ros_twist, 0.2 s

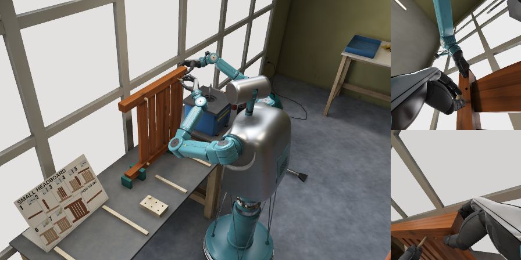R 642 -216 542, 0 94 -34, 100 0 0, 38, tips 16 18 124, 21 71 126, 4 72 125. L 578 -129 537, 100 0 1, 1 86 -50, 10, tips 15 -33 124, 20 -58 125, 5 -58 125. Base. Camera -380 1364 1474, 40 -70 -59, -85 -53 6

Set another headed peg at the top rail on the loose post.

right_twist: {linear: {x: 0.000, y: 0.000, z: 0.000}, angular: {x: 0.00, y: 0.00, z: 0.00}}
right_gripper: {position: 0.024}
right_thumb: {thumb_x: 0.000, thumb_y: 0.000, thumb_z: 0.000}
right_index: {index_x: 0.000, index_y: 0.000, index_z: 0.000}
right_middle: {middle_x: 0.000, middle_y: 0.000, middle_z: 0.000}
left_twist: {linear: {x: 0.032, y: 0.004, z: 0.005}, angular: {x: 0.00, y: 0.00, z: 0.00}}
left_gripper: {position: 0.000}
left_thumb: {thumb_x: 0.000, thumb_y: 0.000, thumb_z: 0.000}
left_index: {index_x: 0.000, index_y: 0.000, index_z: 0.000}
left_middle: {middle_x: 0.000, middle_y: 0.000, middle_z: 0.000}
cmd_vel: {linear: {x: 0.000, y: 0.000}, angular: {z: 0.00}}
